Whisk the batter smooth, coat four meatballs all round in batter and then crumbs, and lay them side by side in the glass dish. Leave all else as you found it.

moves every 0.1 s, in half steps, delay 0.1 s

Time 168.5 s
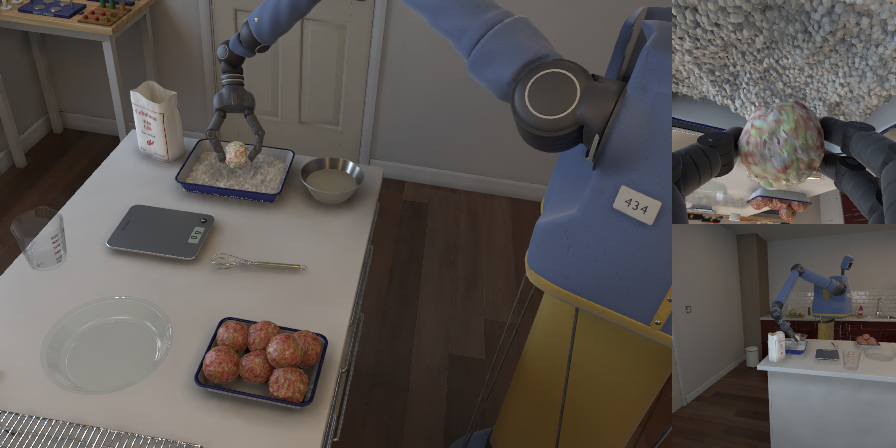C538 R447723600513580442598500522055t500459677i515536678m485535678e520576595

R440496409513478505500e438500448
R437494406513476505500e441502446
R436494399513474505500e440508444
R435496391514474506500e438516445
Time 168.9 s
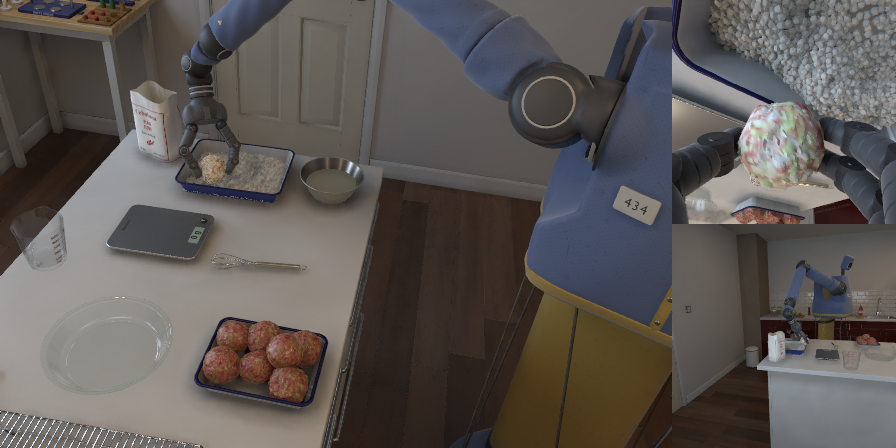C538 R433723580520585452592500539055t500459677i515536678m485535678e509573583

R439496393514474506500e442522450
R451496406513476505500e451530459
R460496419511480506500e456532464
R463494425510482507500e458526460
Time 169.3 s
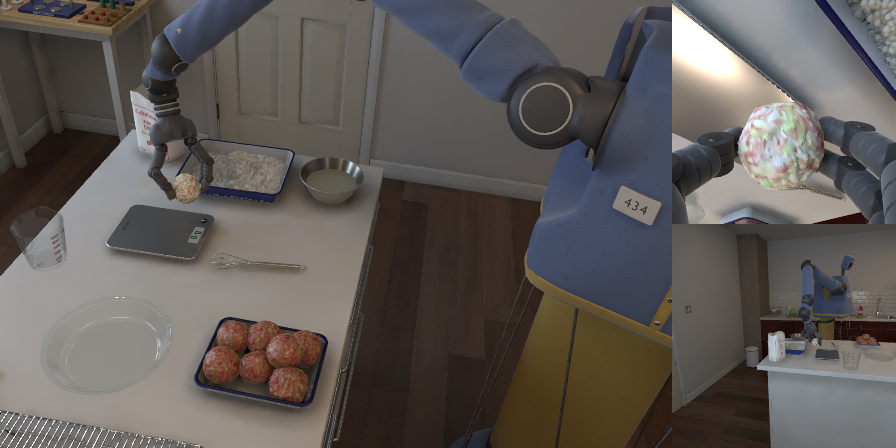C538 R421723560524590464584500555055t500459677i515536678m485535678e500575575

R466494422508482506500
R467494421508480506500
R466494420508480509500
R469496420507482507500
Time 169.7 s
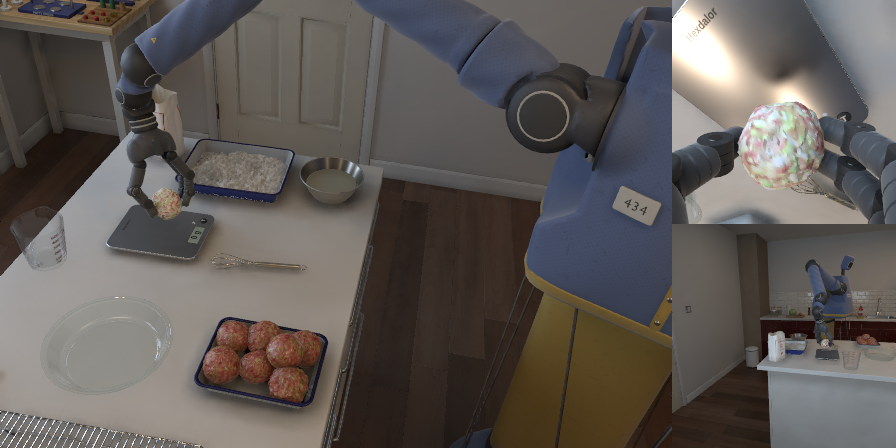C538 R413723543524593473575500567055t500459677i515536678m485535678e493575564

R473496421507482507500
R475496420507482507500
R475494417507480510500
R476494416507480510500
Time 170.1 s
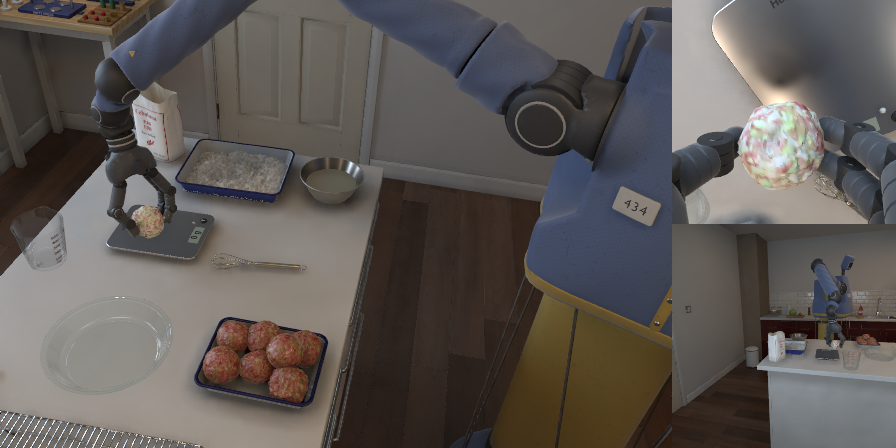C538 R407723525522596482564500577055t500459677i515536678m485535678e486575553

R478492411507480510500
R478494406505478512500e465518442
R478494403505478512500e468536456
R481494403505478512500e470540462
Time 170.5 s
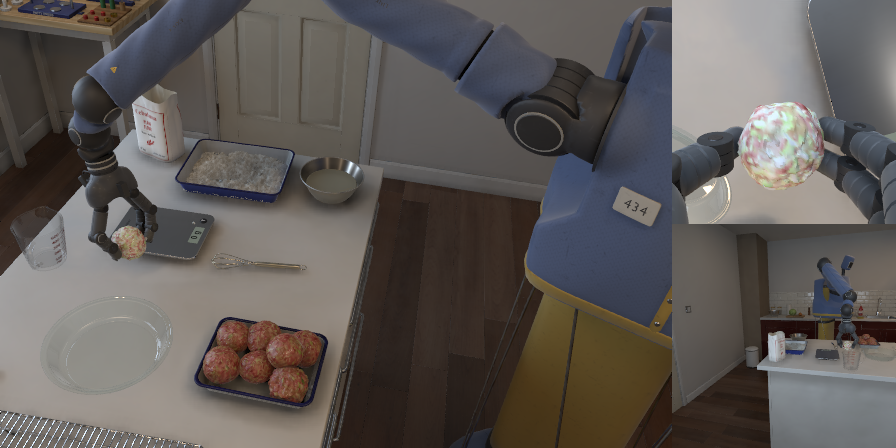C538 R401723505517598490551500586055t500459677i515536678m485535678e480576542

R481492403505478512500e469526447
R482492399504478513500e469504422
R483494388504476513500e471494407
R483494376504474516500e473492397
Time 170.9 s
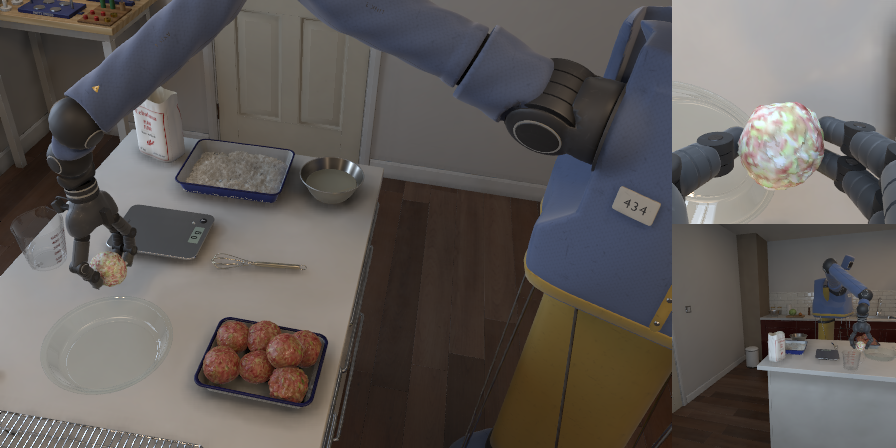C538 R396723483511599497535499594055t500459677i515536678m485535678e475576528

R483494376504472516500e477494399
R487494389502474514500
R492494418500482511500
R496494449498488507500
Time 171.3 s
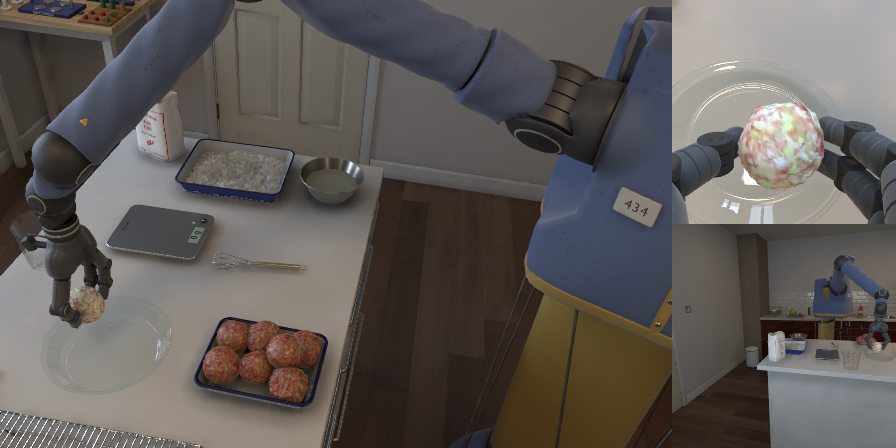C538 R393723460501600501518499598055t500459677i515536678m485535678e472573510

R501492477
hold
R503494503499500501500
hold
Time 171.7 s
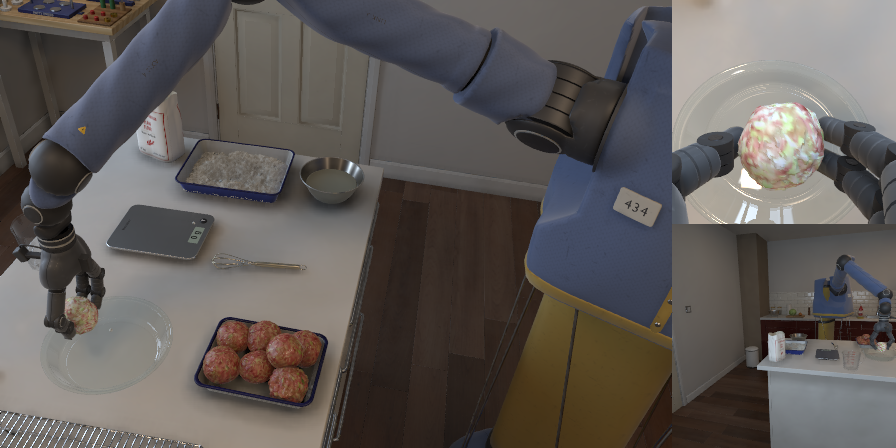C538 R392723457500600500515500599055t500459677i515536678m485535678e472572508

hold
hold
hold
hold
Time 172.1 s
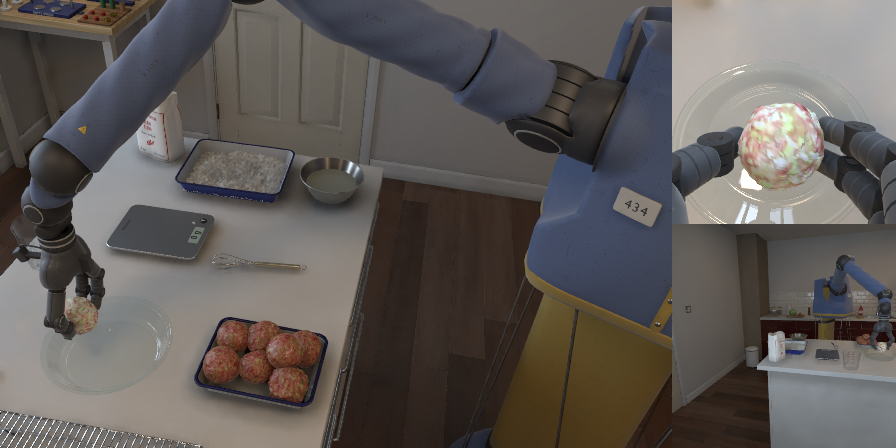C538 R392723457500600500515500599055t500459677i515536678m485535678e472572508

hold
hold
hold
hold
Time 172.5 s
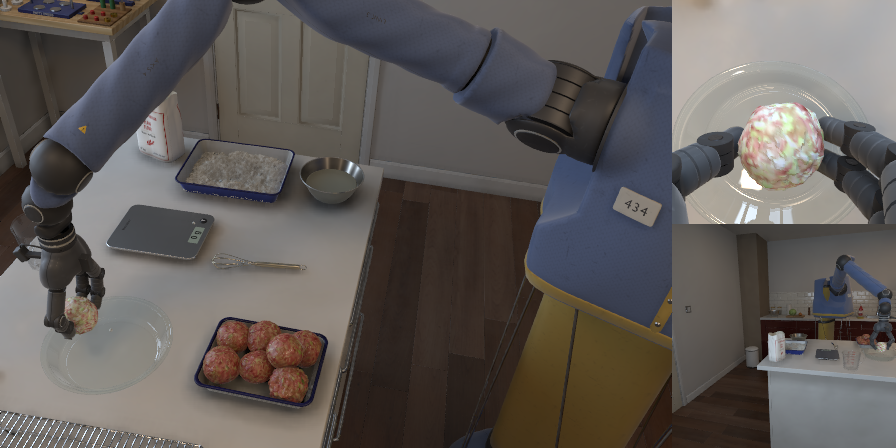C538 R392723457500600500515500599055t500459677i515536678m485535678e472572508

hold
hold
hold
hold
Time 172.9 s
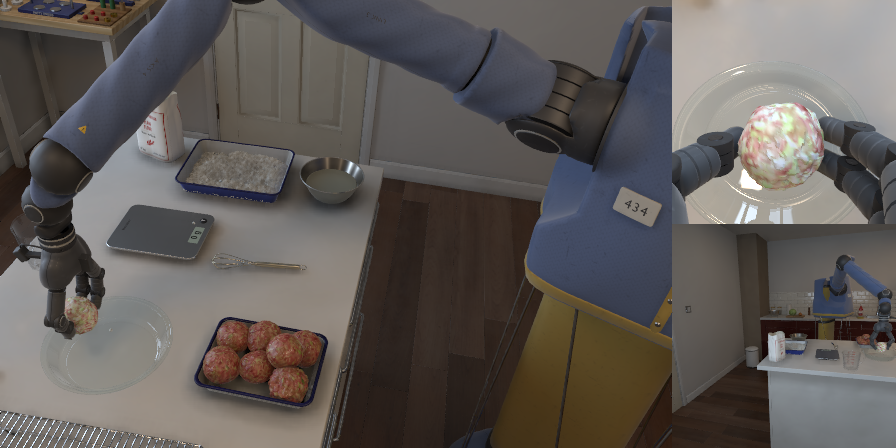C538 R392723457500600500515500599055t500459677i515536678m485535678e472572508

hold
hold
hold
hold
